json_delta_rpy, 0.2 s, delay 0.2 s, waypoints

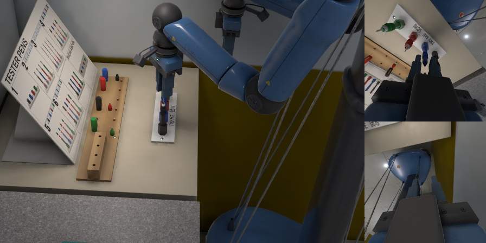R 233 -236 1006, 1 0 -100, 0 -100 0, 30. L 407 -57 983, 0 1 -100, -54 84 1, 22. Base. Camera 358 1171 1943, 0 -75 -66, -100 -4 5

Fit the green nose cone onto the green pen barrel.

{"right": {"position": {"x": -4.4, "y": -0.6, "z": -16.3}, "rotation": {"roll": 0.3, "pitch": 0.7, "yaw": 0.0}}, "left": {"position": {"x": 5.7, "y": 3.5, "z": 24.9}, "rotation": {"roll": 0.0, "pitch": 0.0, "yaw": -0.5}}, "base": {"forward": -0.2, "left": 0.0, "turn_left": 0.0}}
